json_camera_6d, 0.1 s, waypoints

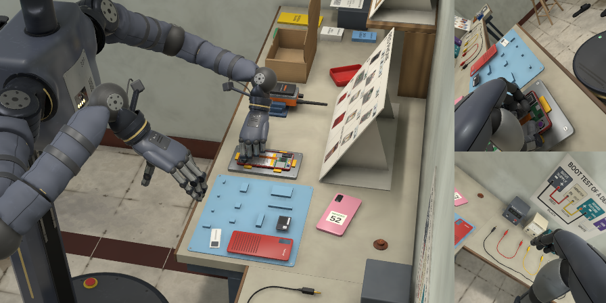R -107 66 1512, 4 79 61, 97 12 -21, 96, tips 15 -12 123, 21 106 124, 4 106 125, -13 107 122, -28 104 102. L 62 14 2151, 4 79 62, 32 -59 74, 8, tips 18 -30 106, 18 -63 107, 6 -43 74, -10 -40 66, -22 -39 59. Base. Camera 1339, -4 -79 -61
{"right": {"position": [-0.107, 0.066, 1.512], "rotation": [0.235, -0.600, 0.765, 0.971, 0.115, -0.208], "gripper": 0.096, "thumb": [0.015, -0.012, 0.123], "index": [0.021, 0.106, 0.124], "middle": [0.004, 0.106, 0.125], "ring": [-0.013, 0.107, 0.122], "little": [-0.028, 0.104, 0.102]}, "left": {"position": [0.062, 0.014, 2.151], "rotation": [-0.948, -0.168, 0.272, 0.317, -0.593, 0.740], "gripper": 0.008, "thumb": [0.018, -0.030, 0.106], "index": [0.018, -0.063, 0.107], "middle": [0.006, -0.043, 0.074], "ring": [-0.010, -0.040, 0.066], "little": [-0.022, -0.039, 0.059]}, "base": [0.000, 0.000, 0.000]}

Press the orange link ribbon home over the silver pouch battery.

{"right": {"position": [-0.107, 0.067, 1.510], "rotation": [0.235, -0.601, 0.764, 0.971, 0.115, -0.208], "gripper": 0.096, "thumb": [0.015, -0.012, 0.123], "index": [0.021, 0.106, 0.124], "middle": [0.004, 0.106, 0.125], "ring": [-0.013, 0.107, 0.122], "little": [-0.028, 0.104, 0.102]}, "left": {"position": [0.059, 0.009, 2.142], "rotation": [-0.948, -0.164, 0.273, 0.316, -0.582, 0.749], "gripper": 0.012, "thumb": [0.018, -0.030, 0.106], "index": [0.017, -0.069, 0.110], "middle": [0.006, -0.043, 0.074], "ring": [-0.010, -0.039, 0.065], "little": [-0.021, -0.039, 0.059]}, "base": [0.000, 0.000, -0.001]}
